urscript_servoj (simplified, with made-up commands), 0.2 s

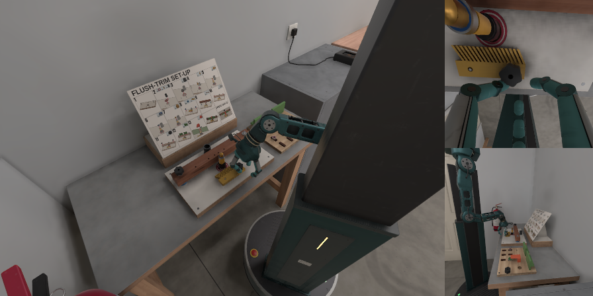R joints -94 -10 106 21 -62 147, 25 295 46, 0 -1 -100, 54 -84 0, 44, tips 0 -28 151, 27 16 152, -28 16 152. Torso joints 828. Base. Camera -474 179 709, 63 28 -72, 36 -93 -5
servoj([-1.6348, -0.1752, 1.8531, 0.3674, -1.0823, 2.5612])
rq_move(179)
set_thumb([0.000, -0.028, 0.151])
set_index([0.027, 0.016, 0.152])
set_middle([-0.028, 0.016, 0.152])
set_torso([0.828])
set_base([0.000, 0.000, 0.0000])

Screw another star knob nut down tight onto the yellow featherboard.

servoj([-1.6033, -0.1114, 1.7955, 0.3864, -1.0947, 2.5236])
rq_move(169)
set_thumb([0.000, -0.036, 0.153])
set_base([0.000, 0.000, -0.0004])
